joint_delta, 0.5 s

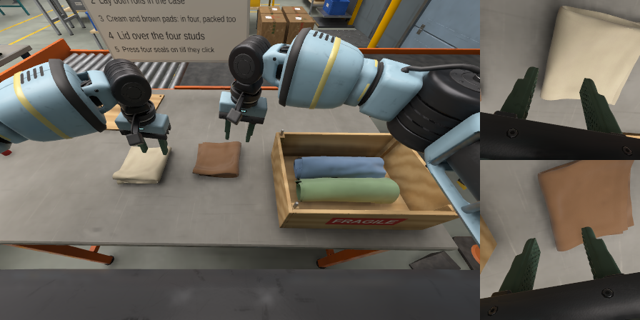R joints 120 12 -90 78 94 -84 69, 552 7 124, 0 13 -99, 5 99 13, 48. L joints 113 44 -86 99 81 -97 53, 531 255 89, 1 14 -99, 3 99 14, 48. Torso joints 385. Base. Head 0 53. Camera 196 0 479, 60 0 -80, 0 -100 0

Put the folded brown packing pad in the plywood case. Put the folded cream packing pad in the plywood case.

R468498473503475540508500 L473497491495476525501500 B500500500
